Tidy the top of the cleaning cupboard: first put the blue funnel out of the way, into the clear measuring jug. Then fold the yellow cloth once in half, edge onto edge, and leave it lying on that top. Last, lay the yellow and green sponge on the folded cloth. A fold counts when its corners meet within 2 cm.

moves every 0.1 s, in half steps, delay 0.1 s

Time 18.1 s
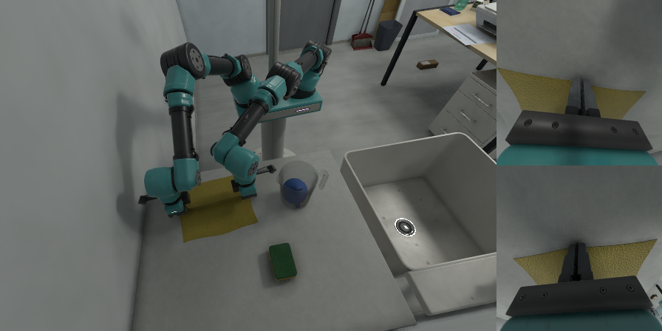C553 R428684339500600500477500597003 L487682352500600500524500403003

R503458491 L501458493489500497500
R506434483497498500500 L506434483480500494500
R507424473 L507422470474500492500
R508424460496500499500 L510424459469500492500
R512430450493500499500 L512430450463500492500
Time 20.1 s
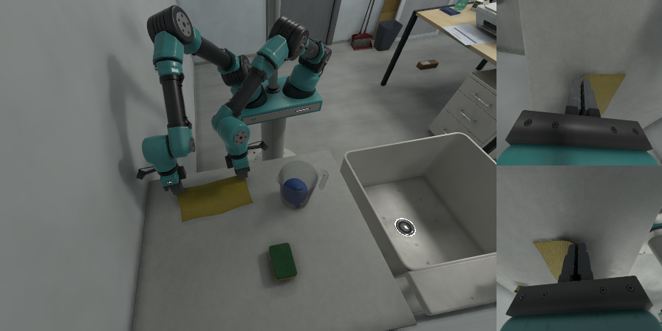C553 R423679358505598480477521595007 L483678371505598480524479405005

hold
hold
hold
hold
R500476506 L500476506
R501452507 L503450511
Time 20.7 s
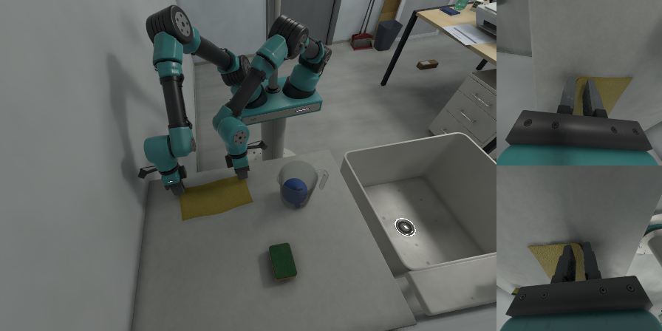C553 R423679359505598480477521595017 L483678372505598480524479405017

R523440494 L526432522501496501500
R549446473500496500500 L554432531506490503500
R576458451496476504500 L582434539506488503500
R591476433490456510540 L601448543506486503500
R597484427485446513540 L608456544507486504500
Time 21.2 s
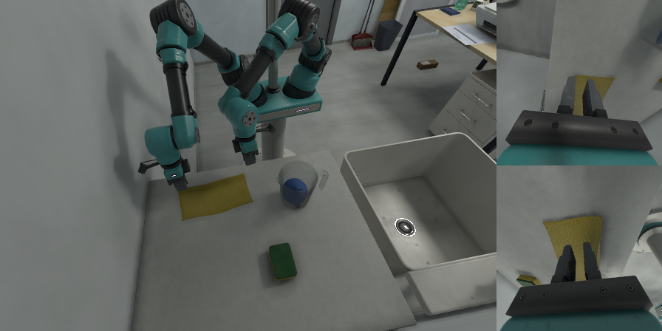C553 R435666351505597478465522591017 L497661380505598483531482406017

R600484427483438514540 L609456546509486503500
R598484429482434516540 L609456543507484501500
R600486427482432516540 L611456544509484503500
R598484429482430516540 L608456544509484503500
R601484426480428517540 L609456543509484503500
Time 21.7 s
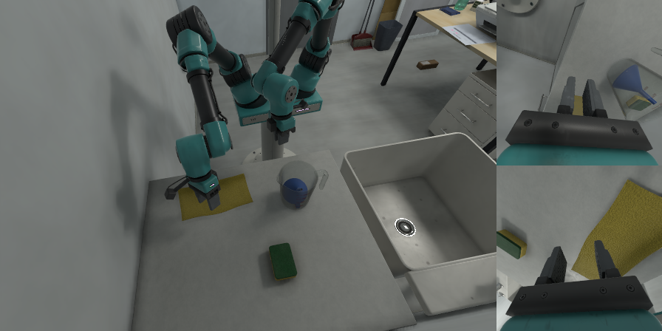C553 R462662331508594467417525550058 L527649392503599490544490411017

R600484427480430517532 L608456544509484503500
R601488429482432516500 L609456543507484501500
R598492429483438514500 L601458540506486503500
R600498427485444513500 L595462537506486503500
R594504433487458510500 L575470529507488501500
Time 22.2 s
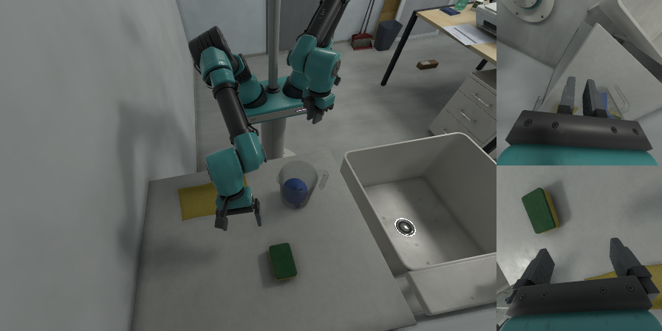C553 R490658311519590460402514486094 L556637404501600496557497418017

R587512440493470507500 L554478522507490501500
R570518451496484504500 L528488511
R549518464
R525510480 L500500500
R508502494
